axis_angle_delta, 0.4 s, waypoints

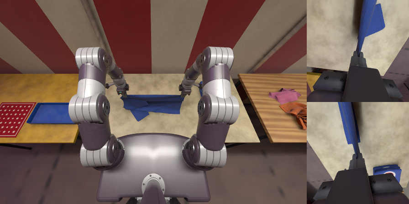R 475 -220 201, 0 0 -100, 100 0 0, 4. L 477 215 201, -2 0 -100, -100 -1 2, 4. Base. Head 0 60. Camera 10 0 916, 50 0 -87, 0 -100 0

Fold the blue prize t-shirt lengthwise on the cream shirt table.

right position: 3.3 0.0 -5.1; rotation: -0.19 -0.98 -0.03 0.3; gripper: 0.1
left position: 3.3 0.0 -5.2; rotation: 0.20 -0.98 0.09 0.3; gripper: 0.0
base: 0.0 0.0 0.0
